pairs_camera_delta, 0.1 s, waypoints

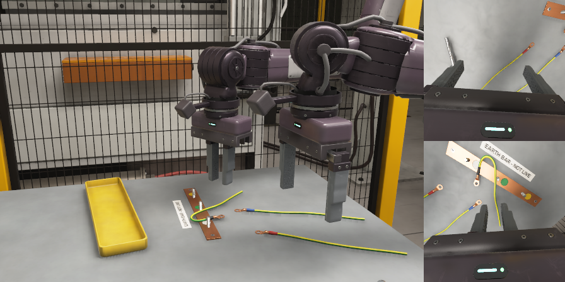R 16 67 779, 0 96 28, -76 -18 63, 24. L 140 79 588, 0 96 28, -34 -26 90, 110. Camera 345, 0 -96 -28

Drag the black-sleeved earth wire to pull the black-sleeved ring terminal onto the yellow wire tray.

R: position x=+0 y=+18 z=+5 | L: position x=+1 y=+18 z=+5 rotation rx=+0.0 ry=+0.0 rz=+0.1
